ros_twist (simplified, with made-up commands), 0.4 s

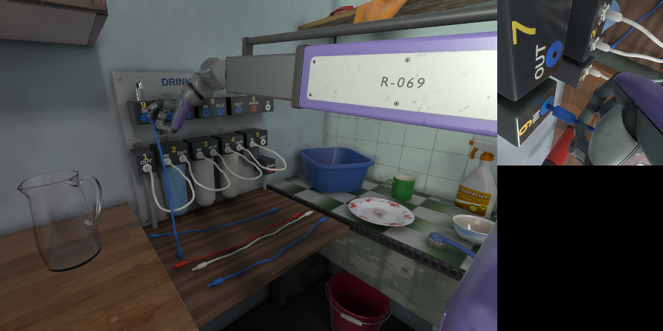R 821 214 396, 43 90 -2, 15 -9 -99, 0, tips 18 42 103, 19 56 103, 7 33 70, -8 29 65, -16 31 57. Base. Camera 128 370 462, 77 -56 -31, -60 -80 -3

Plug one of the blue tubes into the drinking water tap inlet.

twist: {linear: {x: 0.034, y: 0.001, z: 0.001}, angular: {x: 0.00, y: 0.00, z: 0.00}}
gripper: {position: 0.000}
thumb: {thumb_x: 0.000, thumb_y: 0.000, thumb_z: 0.000}
index: {index_x: 0.000, index_y: 0.000, index_z: 0.000}
middle: {middle_x: 0.000, middle_y: 0.000, middle_z: 0.000}
ring: {ring_x: 0.000, ring_y: 0.000, ring_z: 0.000}
little: {little_x: 0.000, little_y: 0.000, little_z: 0.000}
cmd_vel: {linear: {x: 0.000, y: 0.000}, angular: {z: 0.000}}
